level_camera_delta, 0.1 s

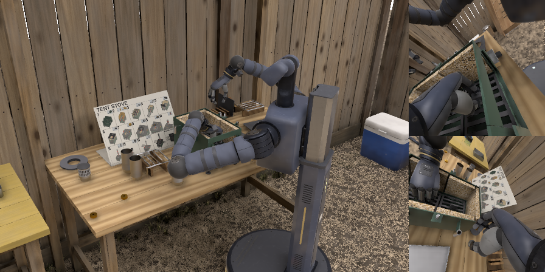R 82 873 2080, 4 100 -1, -97 4 -23, 29, tips 15 25 125, 21 68 126, 4 69 126, -13 69 122, -28 72 110. L 65 1010 1844, 8 100 6, -71 10 -70, 3, tips 12 -38 124, 21 -55 125, 4 -58 126, -12 -51 122, -28 -52 110. Base. Camera 1836, 0 46 89, 100 -1 0

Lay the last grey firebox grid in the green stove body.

R500500500500500500501t499499500i500500500m500500500r500500500l500500500 L500501500500500500503t500502500i501498500m500498500r500497500l500497500 B500500500
